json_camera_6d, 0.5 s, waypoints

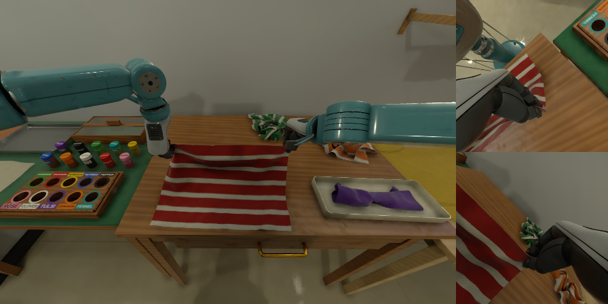R 184 -14 516, -1 60 80, -8 -80 60, 0, tips 14 41 125, 21 48 125, 6 48 126. L -185 -12 517, -2 19 98, -3 -98 19, 0, tips 13 -39 125, 21 -47 125, 4 -46 125. Base. Head 0 42. Camera 1308, 0 -74 -67
{"right": {"position": [0.184, -0.014, 0.516], "rotation": [-0.997, 0.055, -0.057, -0.078, -0.796, 0.600], "gripper": 0.000, "thumb": [0.014, 0.041, 0.125], "index": [0.021, 0.048, 0.125], "middle": [0.006, 0.048, 0.126]}, "left": {"position": [-0.185, -0.012, 0.517], "rotation": [-0.999, 0.027, -0.024, -0.031, -0.982, 0.187], "gripper": 0.000, "thumb": [0.013, -0.039, 0.125], "index": [0.021, -0.047, 0.125], "middle": [0.004, -0.046, 0.125]}, "base": [0.000, 0.000, 0.000], "head": [0.001, 0.734]}

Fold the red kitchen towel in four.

{"right": {"position": [0.184, -0.016, 0.529], "rotation": [-0.998, 0.050, -0.049, -0.070, -0.807, 0.587], "gripper": 0.000, "thumb": [0.019, 0.072, 0.109], "index": [0.018, 0.028, 0.114], "middle": [0.005, 0.036, 0.119]}, "left": {"position": [-0.185, -0.015, 0.530], "rotation": [-0.999, 0.028, -0.024, -0.032, -0.984, 0.174], "gripper": 0.000, "thumb": [0.019, -0.071, 0.109], "index": [0.018, -0.028, 0.115], "middle": [0.005, -0.036, 0.119]}, "base": [0.000, 0.000, 0.000], "head": [0.001, 0.735]}
